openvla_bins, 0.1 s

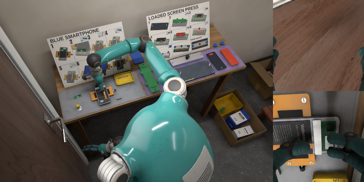R -212 -26 1288, 0 54 84, -35 -79 50, 24, tips 0 -21 129, 12 20 131, -12 20 131. L -254 390 1304, -70 47 53, 67 70 26, 126, tips 0 75 145, 12 -74 147, -12 -74 147. Base. Camera 1903, 1 -54 -84

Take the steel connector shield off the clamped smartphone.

128 129 130 128 128 128 48 128 128 128 128 128 128 128 128 128 128 128 128 128 128 128 255 128 128 128 128 128 128 128 128 128 128 128 128
